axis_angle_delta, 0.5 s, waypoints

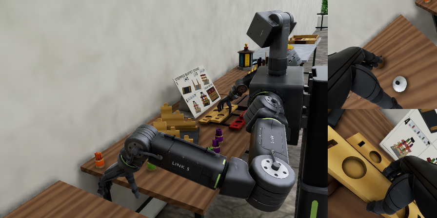R 369 -523 60, 0 0 -100, 99 -15 0, 52, tips 14 8 105, 17 72 105, 3 72 105, -11 72 102, -24 68 92. L 400 549 251, 0 0 -100, -100 0 0, 81, tips 13 10 103, 18 -89 104, 3 -90 105, -11 -90 102, -24 -88 86. Base. Camera -9 1044 728, 43 -83 -36, -90 -42 -9

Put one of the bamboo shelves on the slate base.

right position: 4.5 11.4 3.5; rotation: -0.01 0.03 1.00 9.9; gripper: 3.7; thumb: 0.0 3.8 -1.1; index: 0.0 -2.3 -0.4; middle: 0.1 -1.3 -0.2; ring: 0.1 -0.6 0.0; little: 0.0 0.0 0.0
left position: 0.0 0.0 0.0; rotation: -0.60 -0.79 -0.09 0.1
